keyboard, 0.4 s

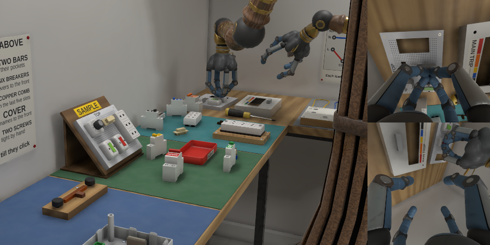R 400 341 2106, -49 69 54, -20 -69 70, 109, tips 0 -64 179, 64 0 179, 0 65 179, -64 0 179. L 171 478 2099, 0 100 0, 96 0 27, 6, tips 0 14 173, 11 0 172, 0 -11 172, -15 -2 174. Camera 526, 1 28 96, 100 -3 0

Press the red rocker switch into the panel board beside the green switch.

R> a2 f1 w2 L> a2 r18 w1 z25 thumb 0 13 5 index 17 1 7 middle 0 -16 7 ring -18 0 7
